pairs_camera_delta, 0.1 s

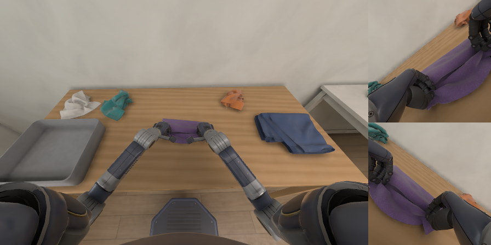R 86 70 697, -11 45 89, -7 -89 44, 0, tips 17 48 121, 20 61 126, 3 55 125, -12 50 122, -27 51 109. L -99 69 723, 12 48 87, -16 87 -46, 0, tips 17 -45 121, 27 -56 125, 5 -56 124, -12 -52 122, -27 -54 109. Base. Head 0 52. Camera 1427, 0 -62 -79

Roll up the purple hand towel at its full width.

R: position x=+0 y=+0 z=+0 thumb thumb_x=+3 thumb_y=+26 thumb_z=-15 index index_x=-1 index_y=-25 index_z=-10 middle middle_x=+1 middle_y=-10 middle_z=-5 ring ring_x=+0 ring_y=+0 ring_z=+0 little little_x=+0 little_y=+0 little_z=+0 | L: position x=+0 y=+1 z=+1 rotation rx=-0.1 ry=+0.0 rz=+0.0 thumb thumb_x=+3 thumb_y=-27 thumb_z=-15 index index_x=-7 index_y=+18 index_z=-9 middle middle_x=+0 middle_y=+8 middle_z=-3 ring ring_x=+0 ring_y=+1 ring_z=+0 little little_x=+0 little_y=+0 little_z=+0 | head pan=+0.1 tilt=+0.0
